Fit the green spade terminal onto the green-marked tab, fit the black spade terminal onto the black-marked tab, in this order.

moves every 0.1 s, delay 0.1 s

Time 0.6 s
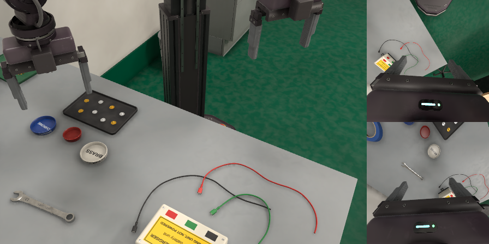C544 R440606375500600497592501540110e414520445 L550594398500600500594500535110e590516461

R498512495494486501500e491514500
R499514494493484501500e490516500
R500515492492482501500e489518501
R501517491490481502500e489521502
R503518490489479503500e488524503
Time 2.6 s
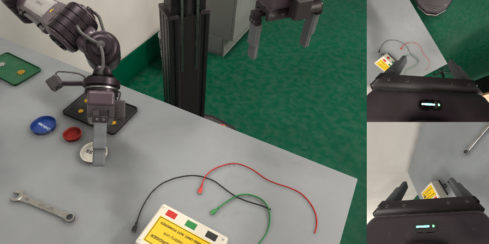C544 R463624348497561421475576560110e406594456 L550594398500600500594500535110e590516461

R509495501501502511500e533539499
R508499502505503509500e536534496
R509502502508503507500e538529494
R512505503509501505500e539524493
R516508505511499504500e539521493
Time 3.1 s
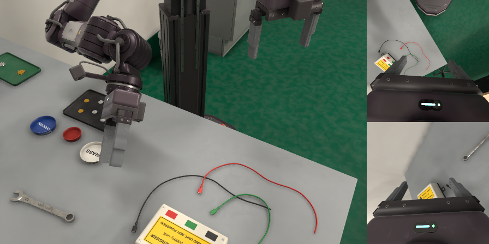C544 R468622347482563425463567565110e426615456 L550594398500600500594500535110e590516461

R519509507513498502500e540517493
R522510509514497501500e540513493
R525510511514495500500e538510493
R527509512513493499500e537508494
R529506512512492498500e535505494
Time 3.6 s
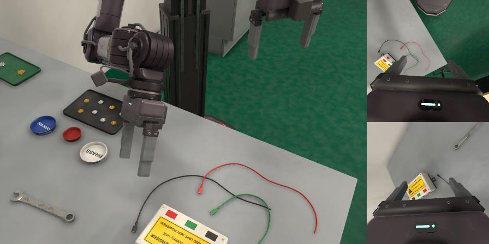C544 R479628351483580442457547577110e449625454 L550594398500600500594500534110e590516461

R529505513512492498500e533503494
R529504513511491498500e530501495
R527502512510491497500e527499496
R524500512508492497500e524499496
R521499511507493497500e520498497
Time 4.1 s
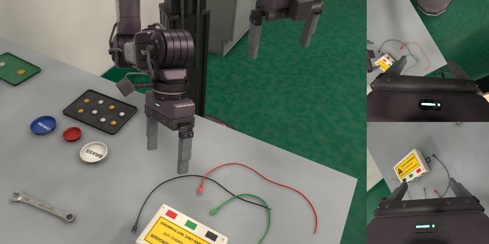C544 R494632358495591459446532578110e466627452 L550594398500600500594500535110e590516461

R518500509506494498500
R514499507504495498500
R509499506502497499500
R505499504501499500500
R502499502
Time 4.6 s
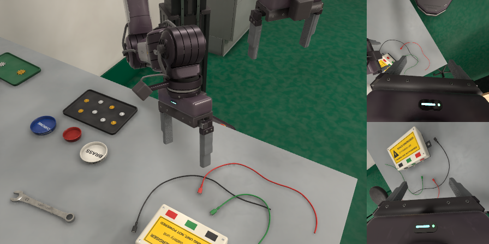C544 R503632362502595468439526574110e474626452 L550594398500600500594500534110e590516461

hold
hold
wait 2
R500498502
hold
R501498502
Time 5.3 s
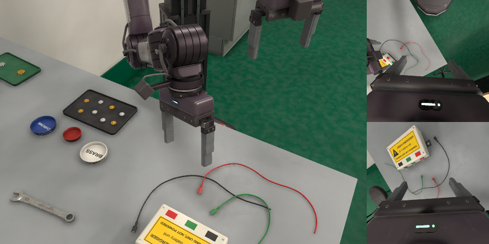C544 R503631363502595469438526574110e474626452 L550594398500600500594500535110e590516461

hold
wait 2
R500503501e500503498 L500503502e498505499
R500510501e500510498 L500510502e498513499
R500517502e500517499 L501518501e499520498
R500521501e500520499 L501522501e499523498
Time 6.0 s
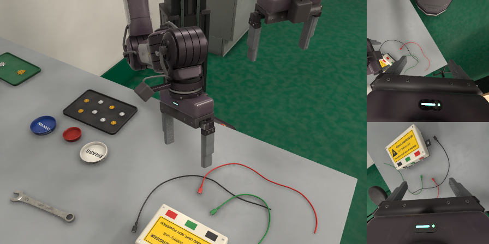C544 R503634363502595469438526574110e474629452 L550596398500600500594500534110e590518461

R501521501e500520499 L501522501e499522499
R501517502e501519498 L501517502e498520499
R500510502e501513497 L500509502e498514500
R500502501e501504497 L500502502
Re500499498
